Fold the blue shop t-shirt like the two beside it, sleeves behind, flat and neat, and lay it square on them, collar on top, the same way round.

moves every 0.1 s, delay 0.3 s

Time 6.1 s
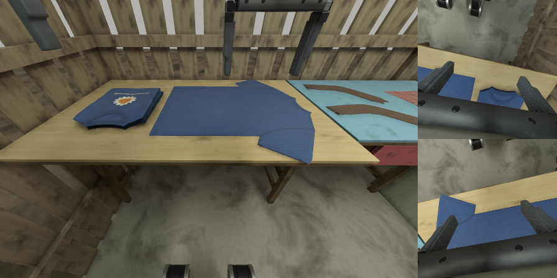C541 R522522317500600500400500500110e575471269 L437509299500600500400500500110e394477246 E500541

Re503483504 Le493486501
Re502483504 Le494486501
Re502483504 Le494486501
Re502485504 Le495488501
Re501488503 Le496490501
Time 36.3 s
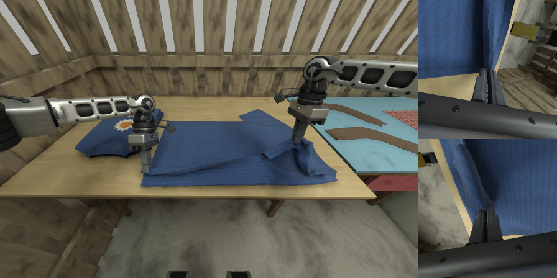C541 R571579336500598480500520598004e606518284 L447597318500584446499446416004e402532295 E500541

R500500484 L500500484 B516500500
R500500483 L500500483 B517500500
R500500483 L499500483 B517500500
R500500483 L500500483 B517500500
R500500482 L500500482 B517500500
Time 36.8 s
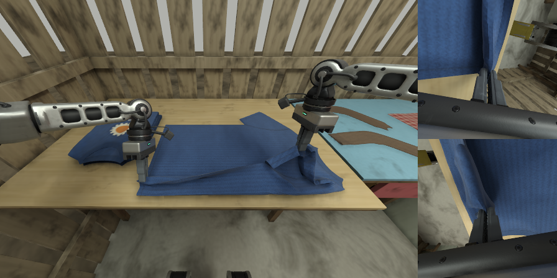C541 R571579327500598480500520598004e611519279 L447597309500584446499446416004e396532291 E500541

R500500482 L500500482 B518500500
R500500483 L500500483 B518500500
R500500483 L500500483 B518500500
R500499483 L500500482 B517500500
R500499483e506498489 L500500482 B517500500
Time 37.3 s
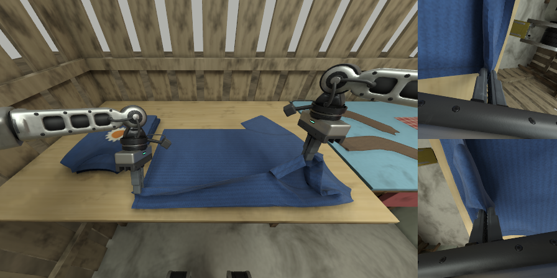C541 R571579318500598480500520598004e616520272 L447597300500584446499446416004e392532287 E500541

R500500483 L500500483 B517500500
R500500483 L500500484 B517500500
R500500483 L500500484 B516500500
R500500483 L500500483 B516500500
R500500484 L500500484 B516500500
